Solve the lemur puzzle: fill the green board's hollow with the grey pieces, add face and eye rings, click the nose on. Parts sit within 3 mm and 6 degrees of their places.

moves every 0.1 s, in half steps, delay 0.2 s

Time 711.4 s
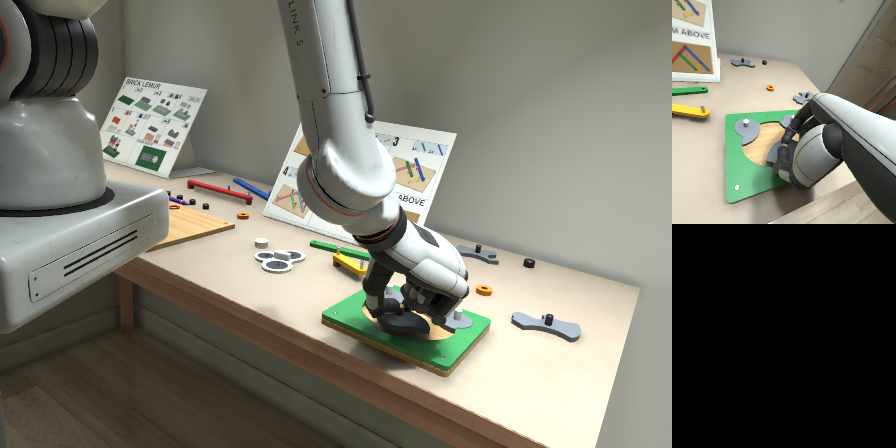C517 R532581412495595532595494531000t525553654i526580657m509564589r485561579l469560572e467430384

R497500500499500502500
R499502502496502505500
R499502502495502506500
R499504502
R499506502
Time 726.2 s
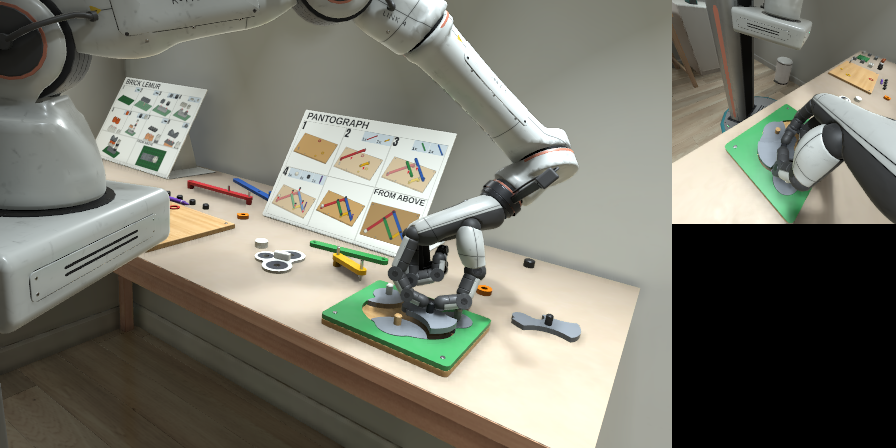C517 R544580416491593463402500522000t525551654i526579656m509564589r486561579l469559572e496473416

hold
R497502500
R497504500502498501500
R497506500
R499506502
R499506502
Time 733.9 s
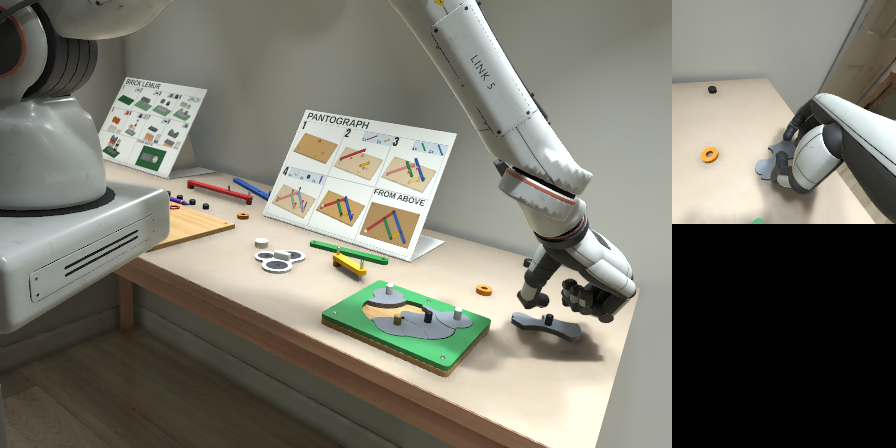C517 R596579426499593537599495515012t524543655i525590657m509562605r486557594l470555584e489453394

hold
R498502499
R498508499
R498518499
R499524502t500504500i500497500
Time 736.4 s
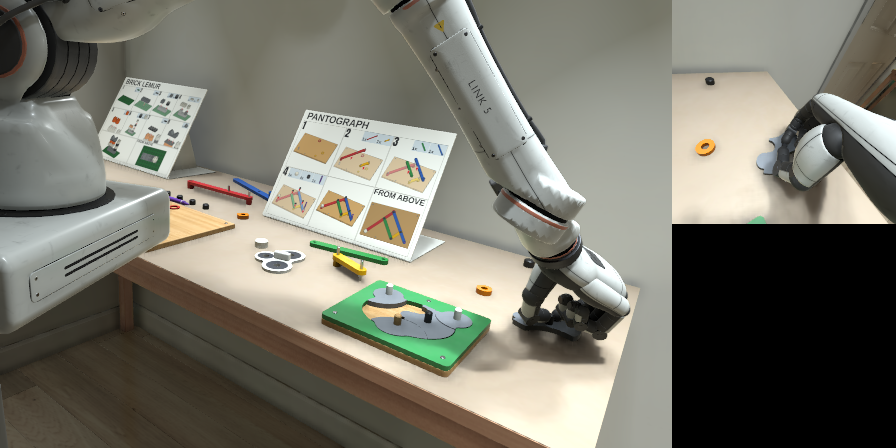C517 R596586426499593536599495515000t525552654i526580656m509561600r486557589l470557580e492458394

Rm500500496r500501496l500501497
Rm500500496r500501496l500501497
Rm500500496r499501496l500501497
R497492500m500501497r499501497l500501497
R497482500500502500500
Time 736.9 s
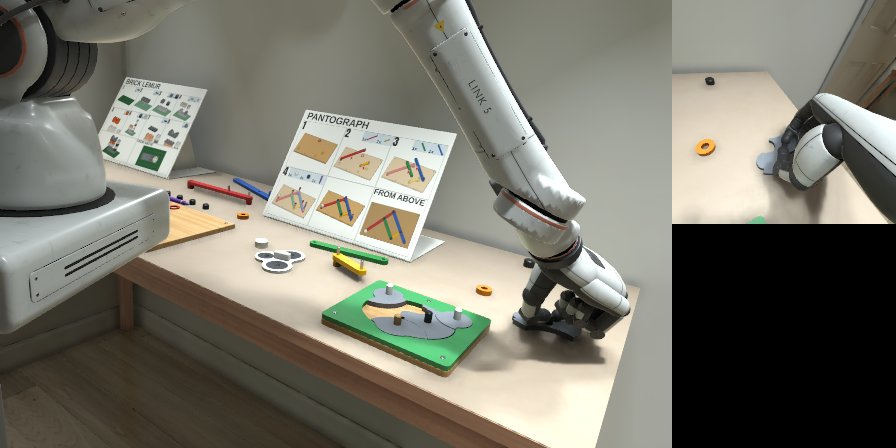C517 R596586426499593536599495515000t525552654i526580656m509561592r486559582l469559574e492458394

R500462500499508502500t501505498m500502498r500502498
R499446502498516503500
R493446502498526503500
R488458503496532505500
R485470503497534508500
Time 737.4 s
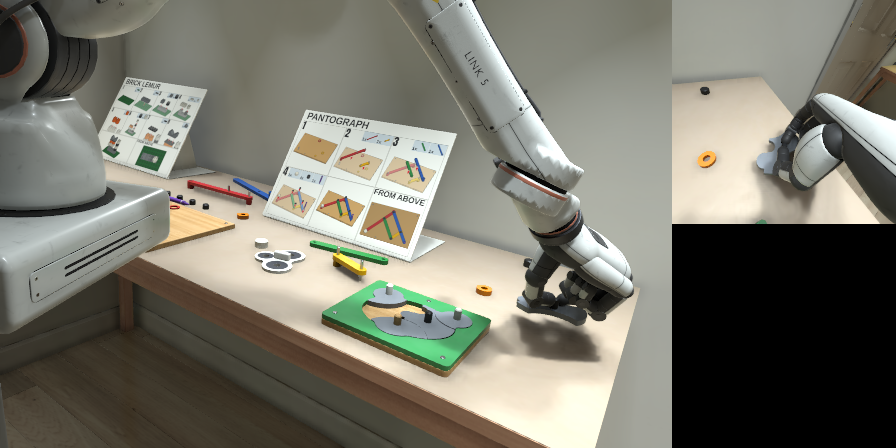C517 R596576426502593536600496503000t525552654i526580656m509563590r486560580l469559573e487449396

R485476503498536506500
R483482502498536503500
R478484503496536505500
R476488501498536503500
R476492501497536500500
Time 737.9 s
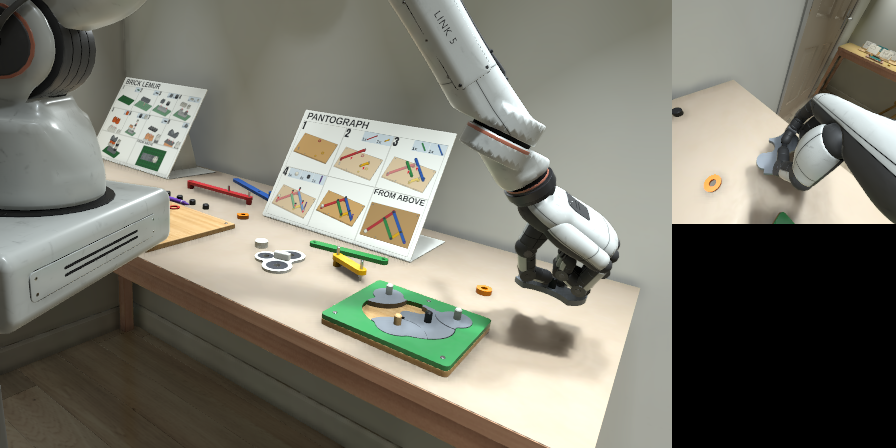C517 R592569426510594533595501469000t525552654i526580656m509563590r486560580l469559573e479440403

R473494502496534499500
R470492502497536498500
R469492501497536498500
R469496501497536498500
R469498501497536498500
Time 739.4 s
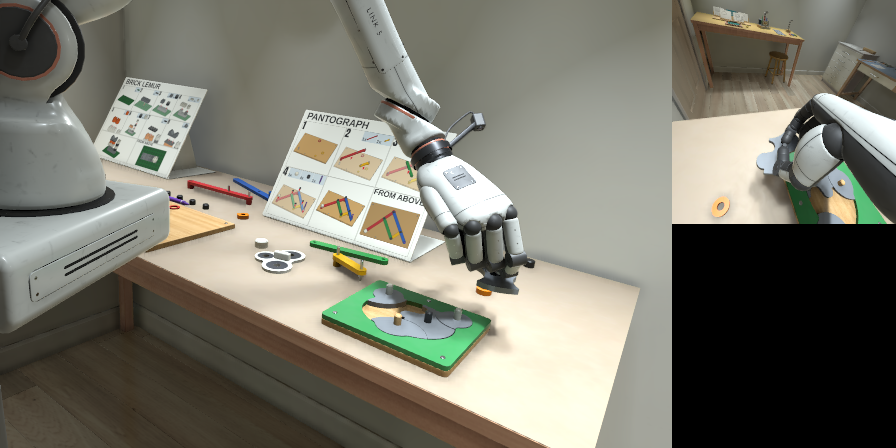C517 R566567424538593504522495403000t525552654i526580656m509563590r486560580l469559573e468435423

R453506501499536502500
R456504501500536500500
R457504499500536500500
R459504501500538503500
R459506501500538503500
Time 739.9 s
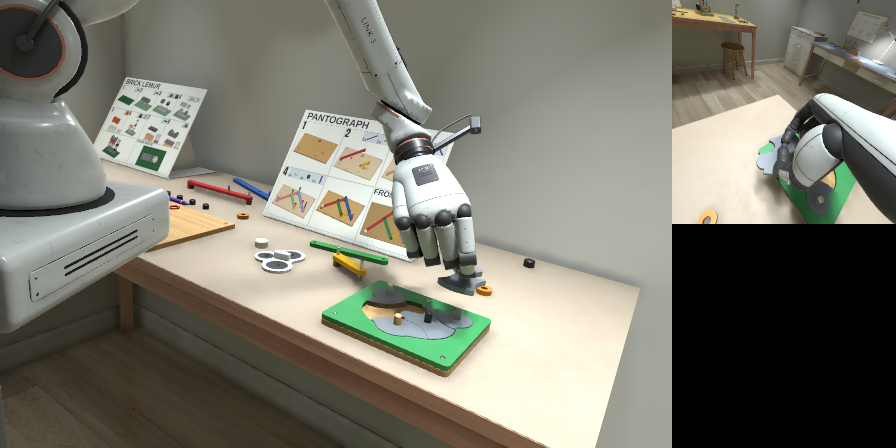C517 R553568424536593490484496401000t525552654i526580656m509563590r486560580l469559573e469438428

R460506502502536501500
R462506500500536500500
R463504502500538500500
R466506501500536500500
R466508501500536500500
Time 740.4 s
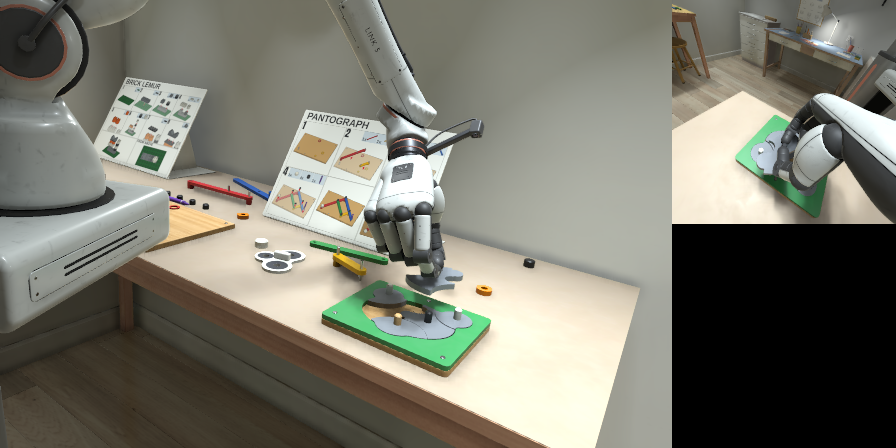C517 R542570424531593478450496413000t525552654i526580656m509563590r486560580l469559573e472442431

R464510500502536501500
R462514500502536501500
R460522499500534500500
R471534498500524500500
R486538499502510501500
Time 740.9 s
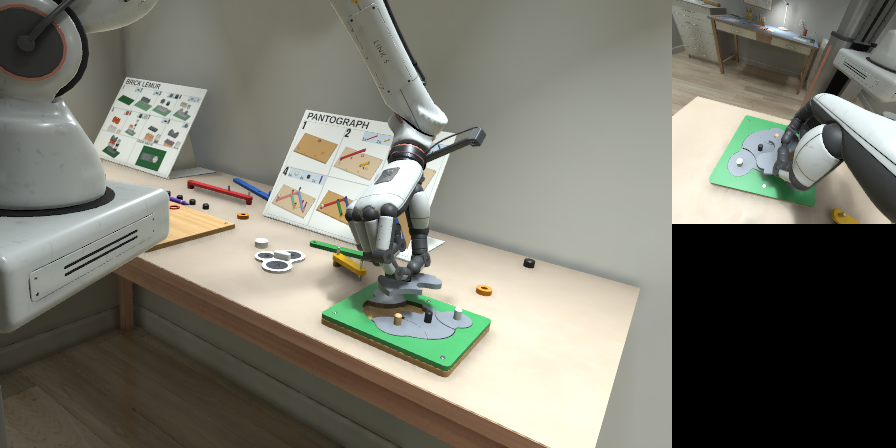C517 R532575424522593469425496434000t525552654i526580656m509563590r486560580l469559573e475447432

R493528499
R497512500502500501500
R498502499
hold
hold
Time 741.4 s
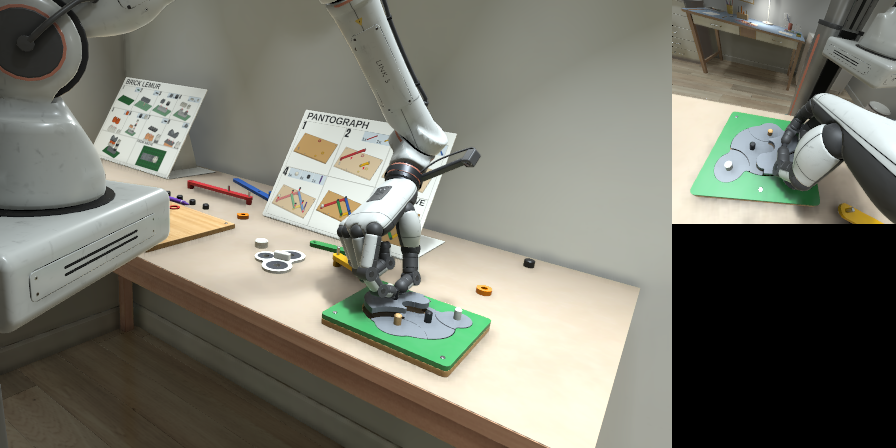C517 R531580424521593469424496436000t525552654i526580656m509563590r486560580l469559573e478451433

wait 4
R497500500
R497502500
R496504499503500500500
R497506498
R498506499
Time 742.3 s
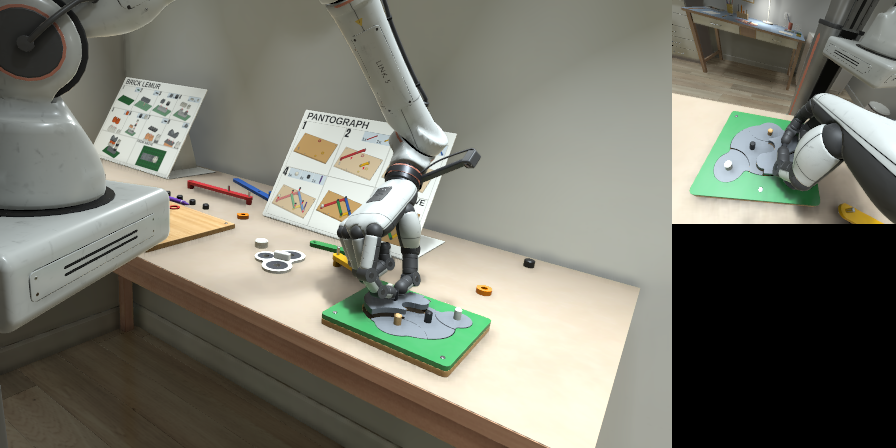C517 R531581424521593470424496436000t525552654i526580656m509563590r486560580l469559573e478451433

R498506499
R498506499
R498506499
R498506499
R498506499
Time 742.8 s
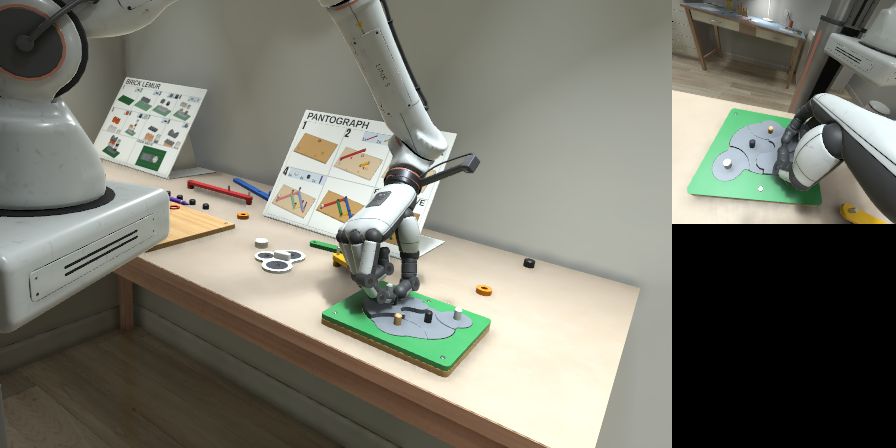C517 R531583424521593471424497436000t525552654i526580656m509563590r486560580l469559573e479452433

hold
R497500500
Rt501502499i500497499
Rt500500501i500499500
Rt500499500i500501500
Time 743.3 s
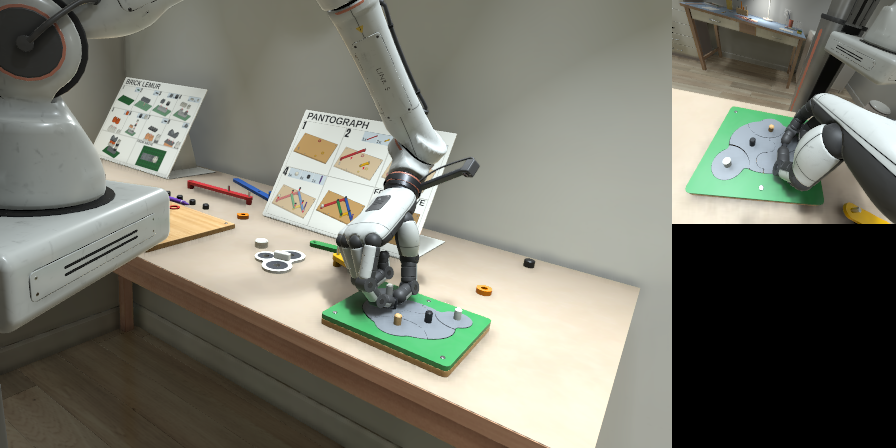C517 R531584424521593471424497436000t525552654i526580656m509563590r486560580l469559573e479453434

Rt500498500i500502500
Rt500498500i500502500
Rt500497500i500503500
Rt500496500i499505500m500499506r500500504l501498503
Rt500497500m500499508r500498505l501496505
Rm500500509r500496506l501498507
Rm500500508r500498507l500499505
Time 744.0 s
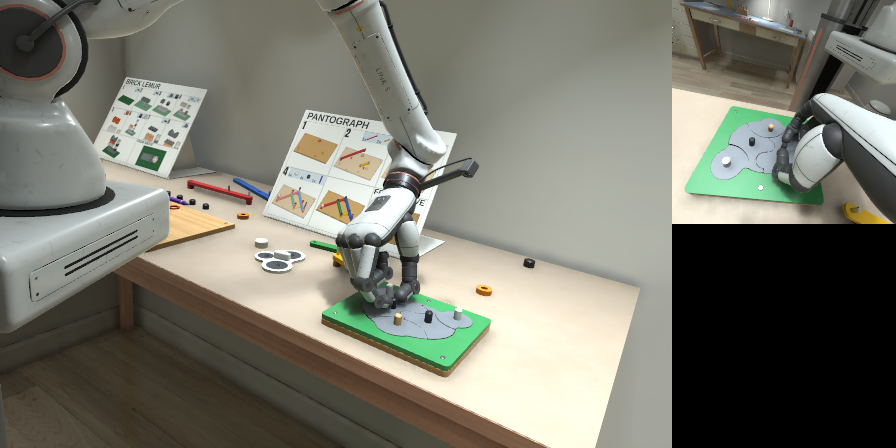C517 R531584424521593471424497436006t524547654i525586657m509562593r486560582l469558574e479453434

Rm500500507r500499506
Rm499499505r500500506l500500502
Rr500500503l501500502
Rm500500501r500500503l501500502
Rl501500502
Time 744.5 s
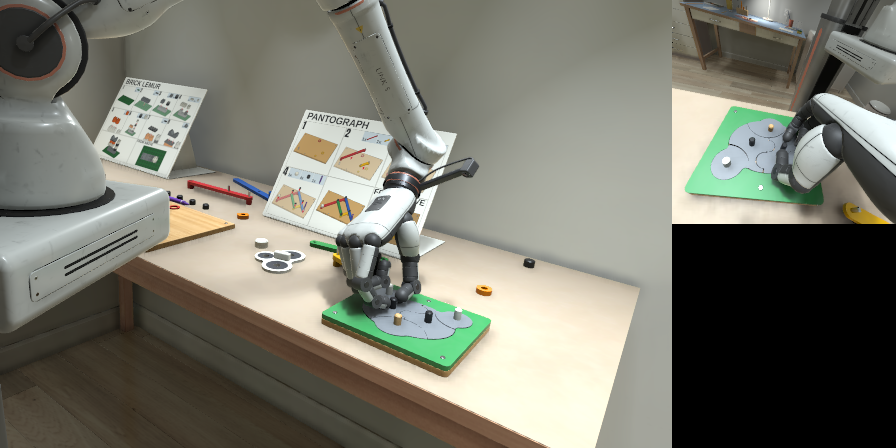C517 R531584424521593471424497436007t524546654i525587657m509561605r486557593l470556582e479453434

R498494499l500500502
R498490499
R497474500
R493454505500502500500
R478442521t500497501i500503500
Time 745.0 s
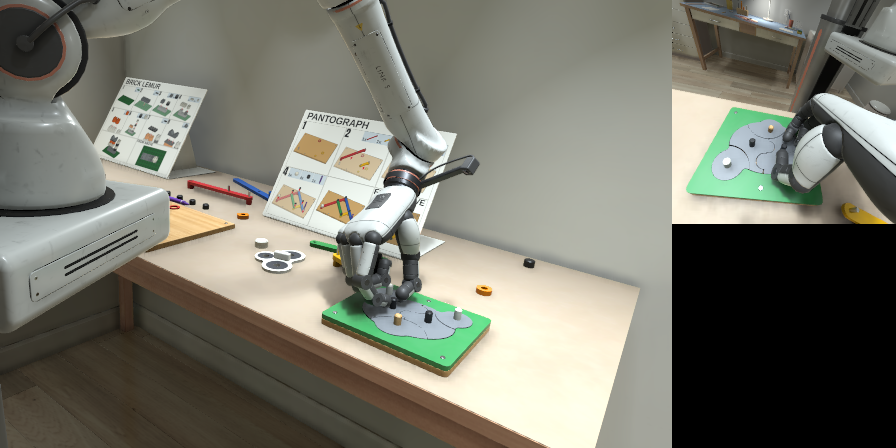C517 R531582424521593471424497436007t524546654i525587657m509561605r486557594l469556584e478451433

R455448541503496502500
R440460557503492505500t500497500
R432472564505488507500
R431486565505486507500
R428492568505484509500
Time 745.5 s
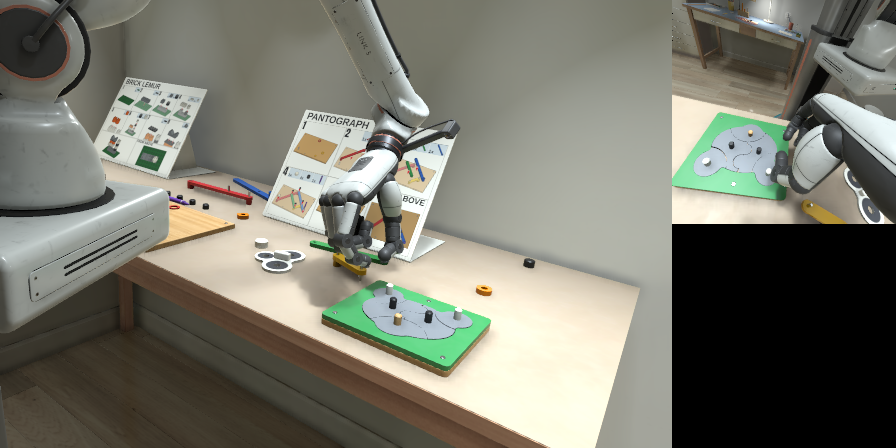C517 R519570436520595475427497432012t524543655i525590657m509562605r486557594l469556584e467441435

R430496567505482509500
R429498564505482507500
R429500564505480507500
R430504567507476508500
R431510565507474508500
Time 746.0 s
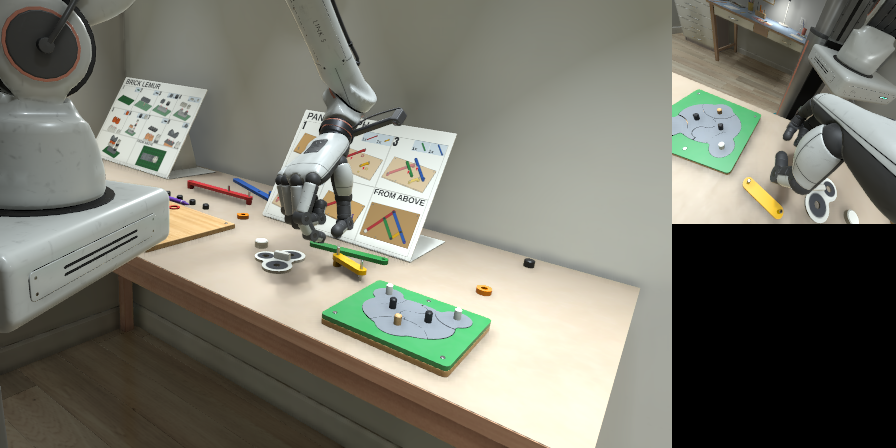C517 R499569455518597482441496420012t524542655i525590657m509562605r486557594l469556584e456437443

R431518562505474507500
R442528554505476507500
R455536541503480505500
R473534525502488504500
R488524509502494504500
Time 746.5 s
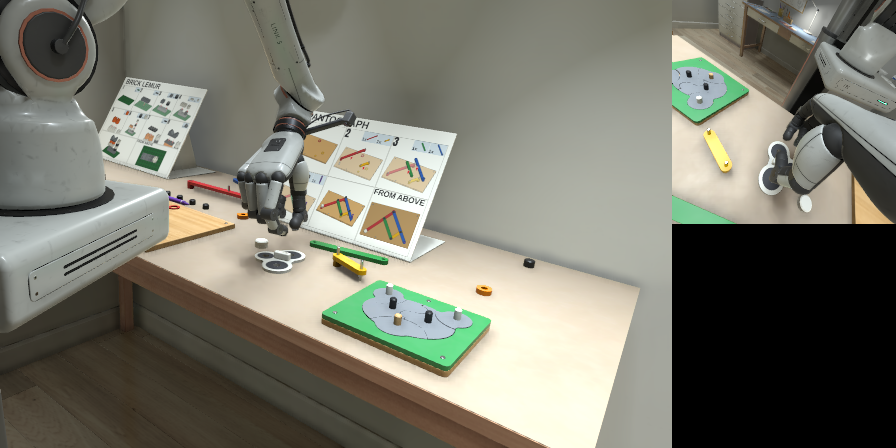C517 R482576472516598489462496408012t524542655i525590657m509562605r486557594l469556584e446439452

R497512500
R500504497502498501500
hold
hold
hold
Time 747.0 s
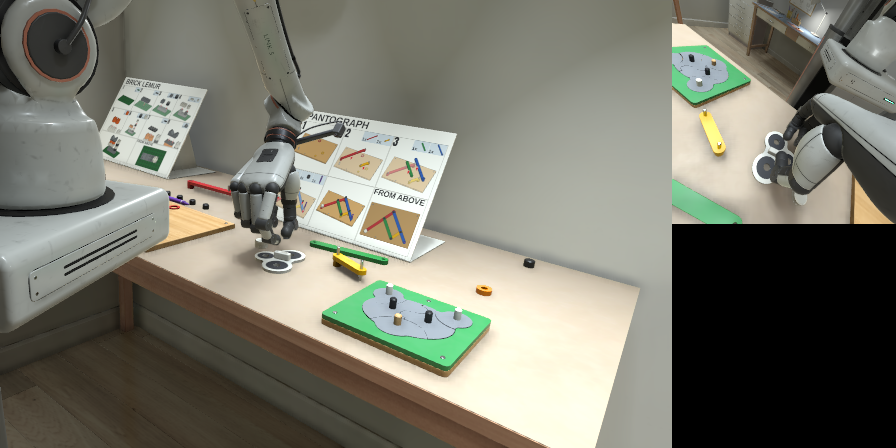C517 R481579472515598490464496407012t524542655i525590657m509562605r486557594l469556584e446441454

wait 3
R501500498
hold
R500498497
hold
R500498497
hold
R500504497
R498510496
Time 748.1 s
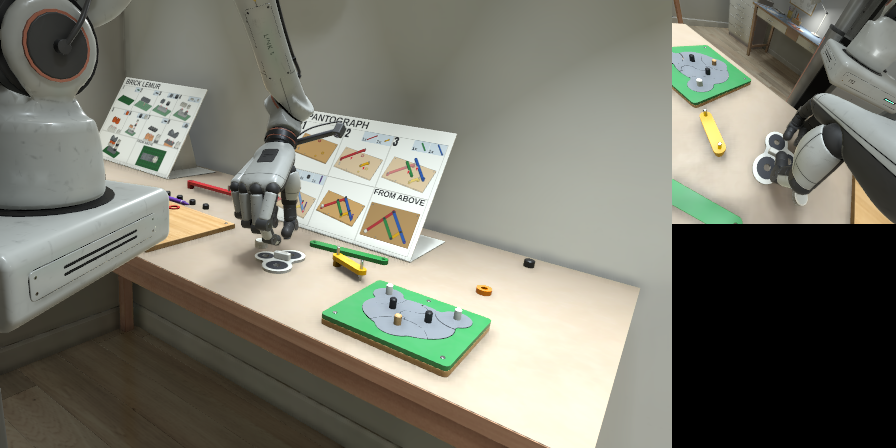C517 R482579472515598490464496407012t524542655i525590657m509562605r486557594l469556584e446441454

R498518496
R498522499t500504500i500497500
R500522500t500504499i500498499r500500499
R498516499502500501500t500503500i500498500
R500512497t500501500i500498499
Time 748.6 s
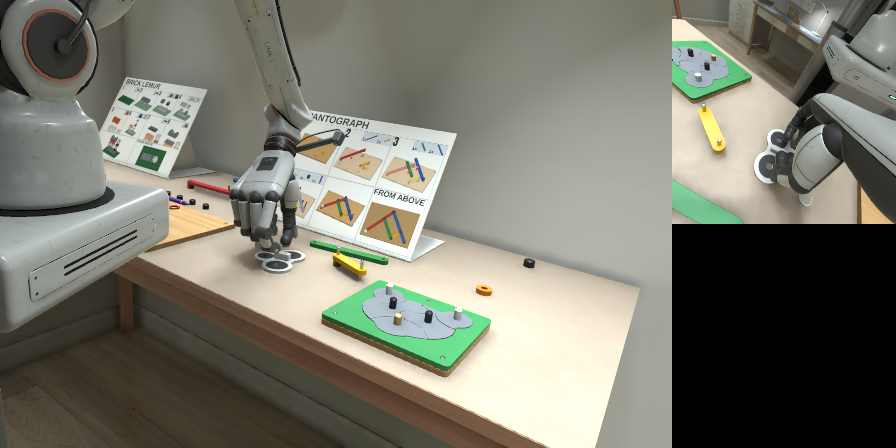C517 R482584472515598489464496407008t524545654i525588657m509562605r486557594l469556584e447444456

Rt500502499i500496498m500500497r500501497l501500498
R498500499t500500501i500499500m500500501r499500500l501500500
R498500499t500500499i500499500m500500501
Rt500500501i500499501r500500502
Rt500504500i501496500l500500501
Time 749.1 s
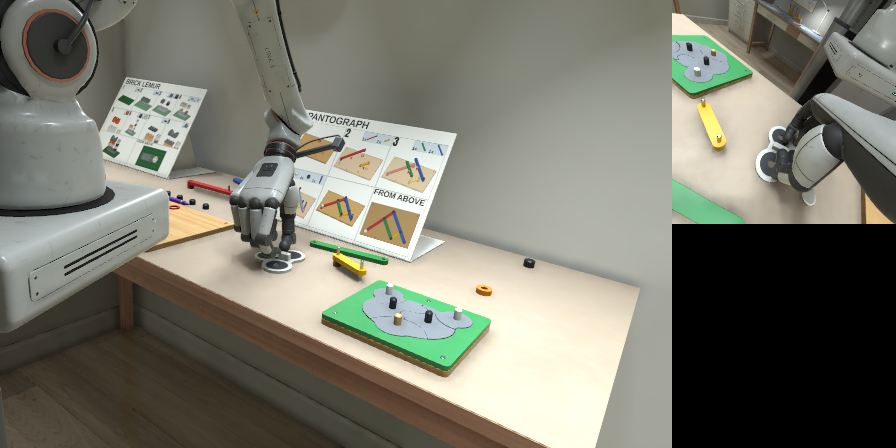C517 R481586472515598490464496407006t525547654i525586656m509561605r486557593l470556584e448445457

hold
Rt500504500i500495500
Rt500503500i500496500
Rt500503500i500496500
Rt500498500i500499500
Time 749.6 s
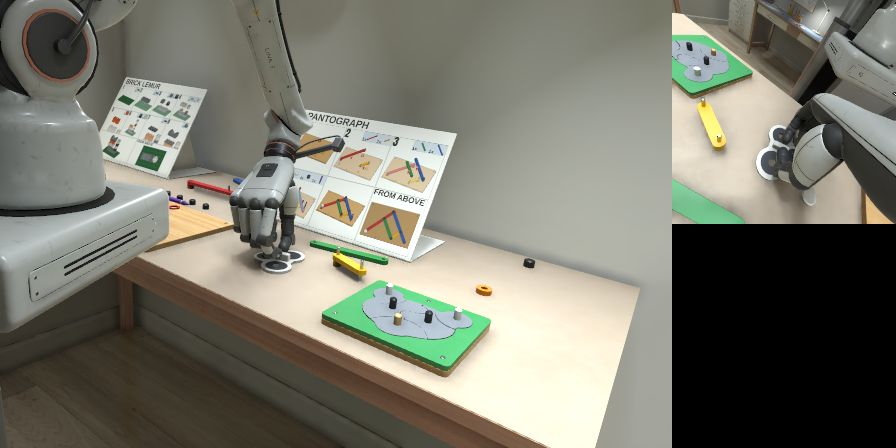C517 R481586472515598490464496407000t525552655i526581657m509561605r486557594l470556585e448445457

Rt500500499i500498499r500500499l500500499
Rt501503498i501496498m500500496r500500496l501500496
Rt500505497i501495497m500499495
Rt500504498i500497498m500500495r500500496l501501496
Rt500505498i500496498m500500495r500500496l501501496
Ri501495498m500500495r500500496
Rm500500496r500501496l500501497
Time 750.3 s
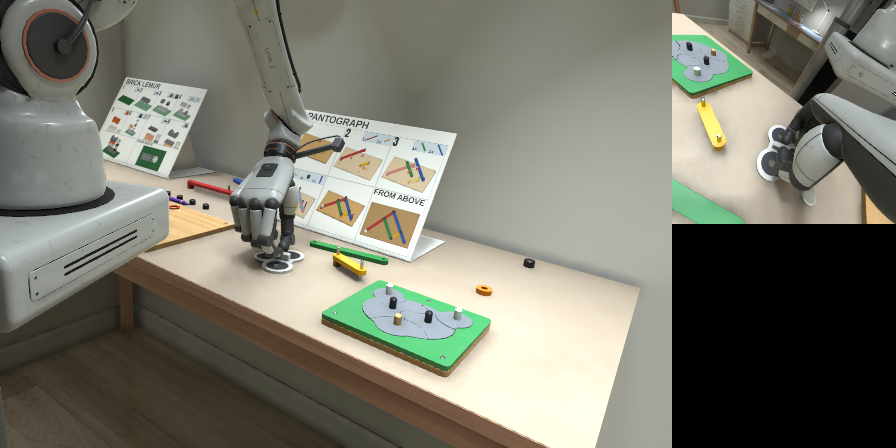C517 R481586472515598490464496407000t524552654i526579656m509561599r486557589l470556580e448445457

R498496499m500500496r500501496l500501497
R498492499t501506498m500500496r499501496l500501497
R501482498
R506458492500494500500m500501497r499501497l500501497
R512438484501486498500
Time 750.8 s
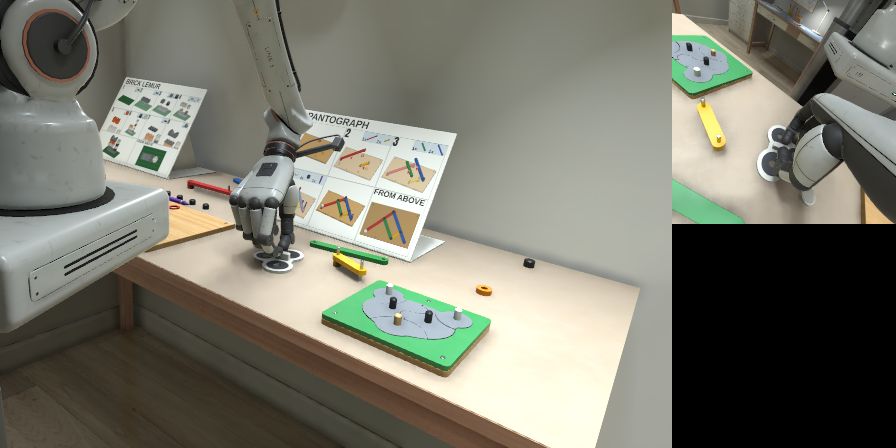C517 R481585472515598490464496407000t524552654i526579656m510561592r486558583l470558575e448444456

R524442473501476498500m500502498r500502498l500501498
R533458465498468499500
R537472460497462500500
R538478458497462500500r500502499
R539484457497462498500
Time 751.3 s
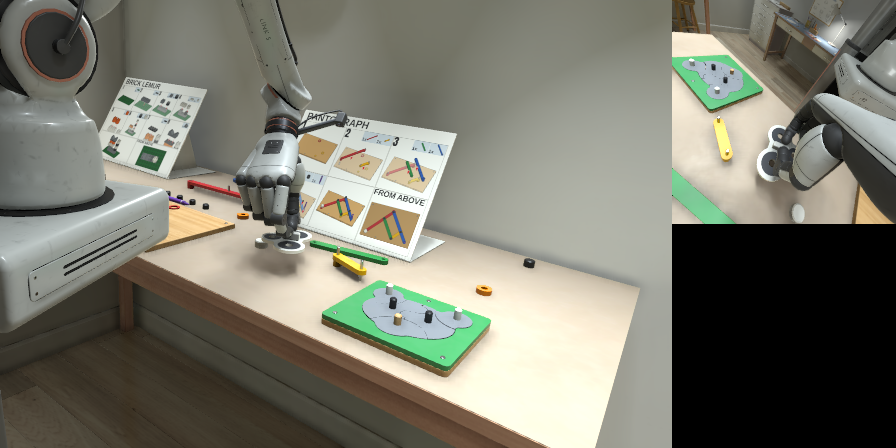C517 R488572466516598494484497401000t524552654i526579656m510563589r486560580l469559572e443432446

R542488457497462498500
R544492453498462499500
R546494452498462499500
R547496450500462497500
R548498452500462497500
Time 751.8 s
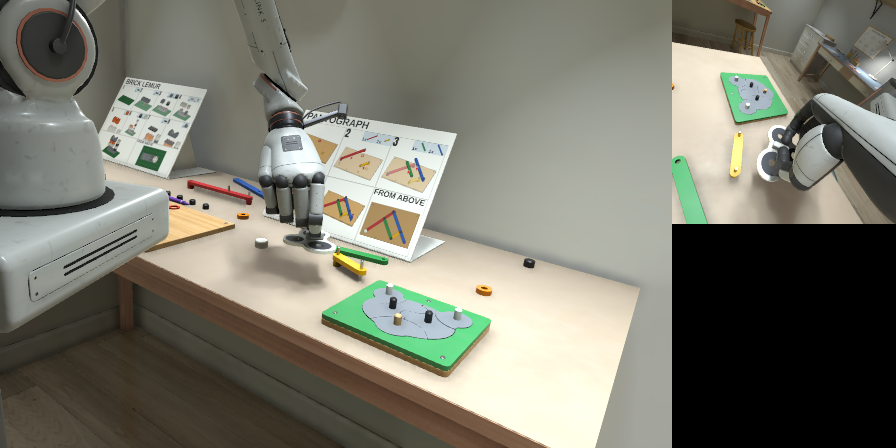C517 R499569454517599500521496402000t524552654i526579656m510564589r486561579l469559572e442425435

R550498450500464497500
R552498447498464496500
R556500442498462496500
R558500439500462497500
R562500434500464497500
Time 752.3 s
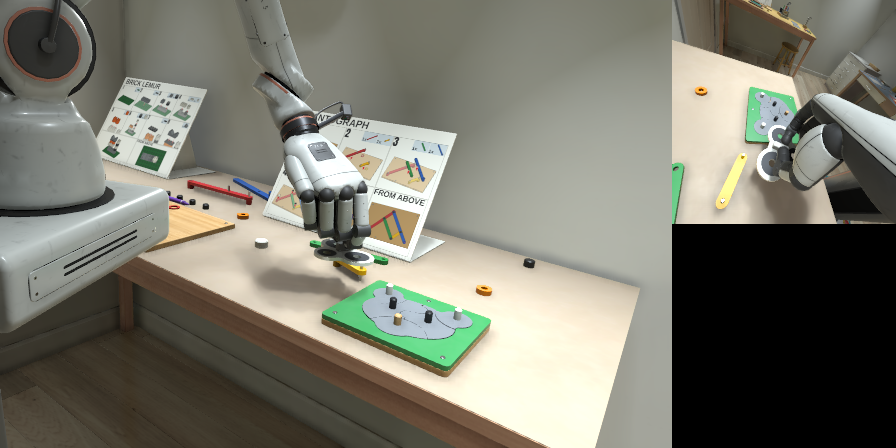C517 R513569441517598506554496416000t524552654i526579656m510564589r486561579l469559572e443421424

R566502429500466497500
R569506425500474497500
R565510427500484497500
R548520446
R524528473
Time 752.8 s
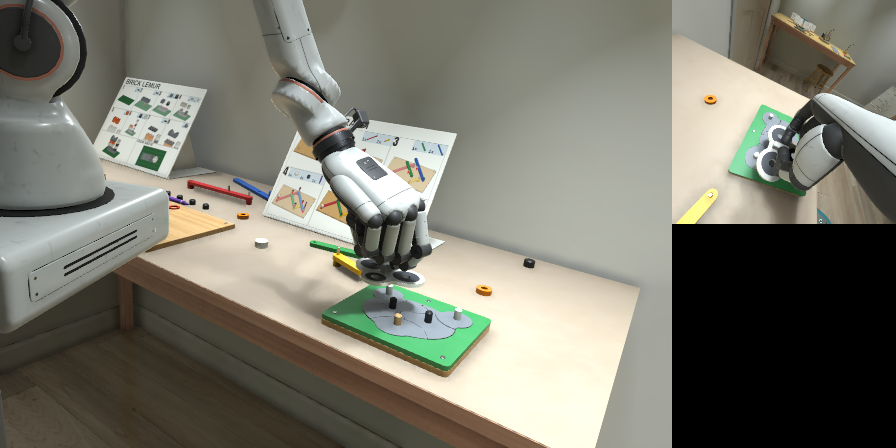C517 R532570423514598511577496436000t524552654i526579656m510564589r486561579l469559572e450420411

R509524492
R502514497
R498506499
R497502500498502499500
hold
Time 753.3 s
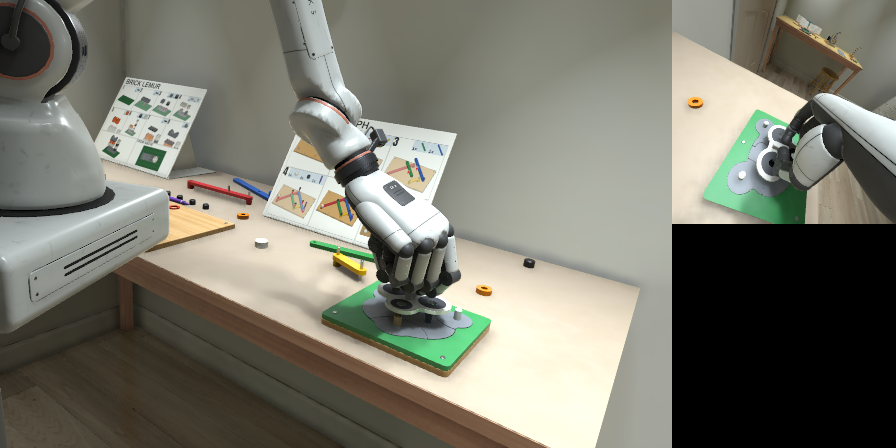C517 R537575417515598511578495437000t524552654i526579656m510564589r486561579l469559572e456423411

R500498500
hold
hold
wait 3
R496500502
hold
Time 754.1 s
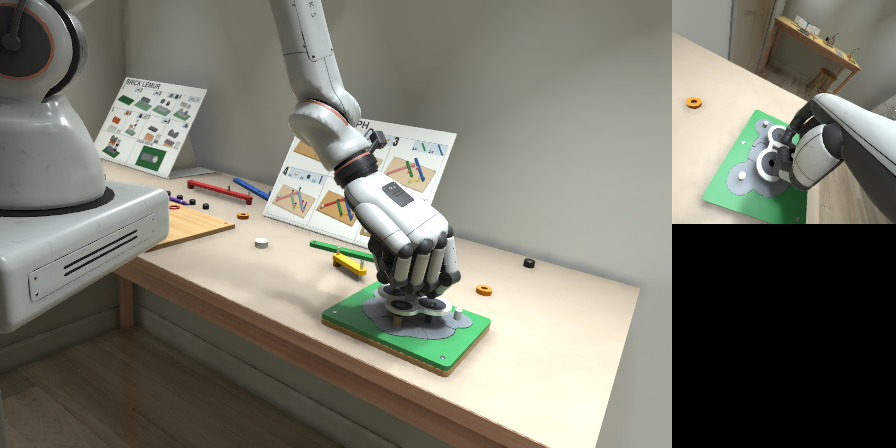C517 R537575417515598511577495437000t524552654i526579656m510564589r486561579l469559572e456423412

hold
R500498500
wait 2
R497502500501500498500
R496504499504500498500
R497506498
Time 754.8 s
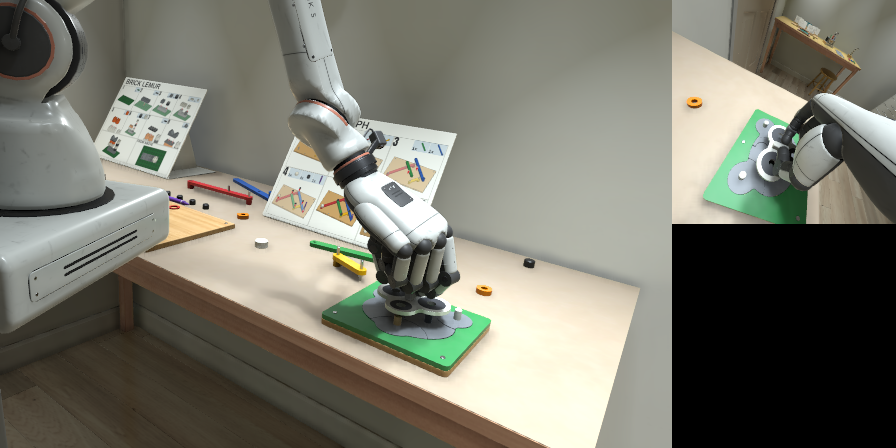C517 R537576417516598511577495437000t524552654i526579656m510564589r486561579l469559572e456423412

R498506499
R498506499
R498506499
R498506499
R500506500
